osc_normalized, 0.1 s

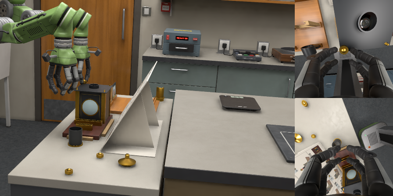R 458 -355 199, 0 0 -100, -91 42 0, 14, tips 18 -15 147, 18 15 147, -18 14 146, -18 -15 147. L 435 -28 168, 0 0 -100, -15 -99 0, 31, tips 18 23 146, 18 -24 147, -18 -23 147, -18 23 146. Base. Camera 863 -1706 543, -8 97 -25, 99 9 6

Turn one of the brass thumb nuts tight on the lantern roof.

[0.000, 0.000, 0.000, 0.000, 0.000, 0.000, 0.77, 0.000, 0.000, 0.000, 0.000, 0.000, 0.000, 0.000, 0.000, 0.000, 0.000, 0.000, 0.000, -0.001, -0.003, 0.000, 0.001, 0.000, 0.028, 0.64, 0.000, -0.025, 0.000, 0.000, 0.025, 0.000, 0.000, 0.030, 0.000, 0.000, -0.026, 0.000, 0.000, 0.000, 0.000]
